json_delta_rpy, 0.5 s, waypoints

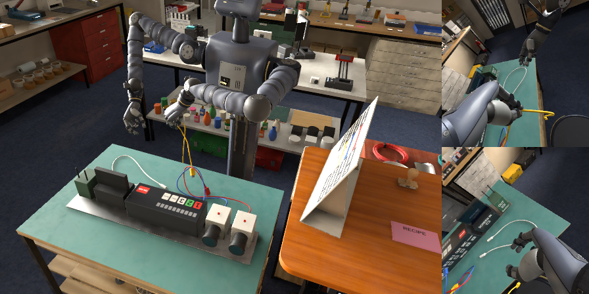R 352 -359 163, 27 82 -50, 65 -54 -54, 34, tips 15 22 124, 23 71 126, 6 71 125, -10 40 66, -21 40 59. L 325 -162 232, -21 4 -98, -56 81 16, 0, tips 15 -40 125, 23 -48 125, 5 -49 125, -10 -43 56, -22 -42 51. Base. Camera 1264 497 979, -72 -34 -60, -45 89 4

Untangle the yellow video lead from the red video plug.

{"right": {"position": {"x": -88.7, "y": 61.0, "z": -19.9}, "rotation": {"roll": -4.8, "pitch": -27.4, "yaw": 19.6}, "thumb": {"thumb_x": 0.1, "thumb_y": -0.2, "thumb_z": 0.0}, "index": {"index_x": 0.0, "index_y": 0.3, "index_z": -0.8}, "middle": {"middle_x": 0.0, "middle_y": 0.1, "middle_z": 0.0}, "ring": {"ring_x": -0.1, "ring_y": 0.0, "ring_z": -0.7}, "little": {"little_x": -0.6, "little_y": 0.0, "little_z": -0.6}}, "left": {"position": {"x": -0.3, "y": -0.2, "z": 0.3}, "thumb": {"thumb_x": 1.9, "thumb_y": -22.6, "thumb_z": -9.4}, "index": {"index_x": -2.6, "index_y": 9.6, "index_z": -4.3}, "middle": {"middle_x": 0.7, "middle_y": 7.5, "middle_z": -5.0}, "ring": {"ring_x": -0.1, "ring_y": -0.3, "ring_z": -0.1}, "little": {"little_x": 0.5, "little_y": 0.3, "little_z": 0.5}}}
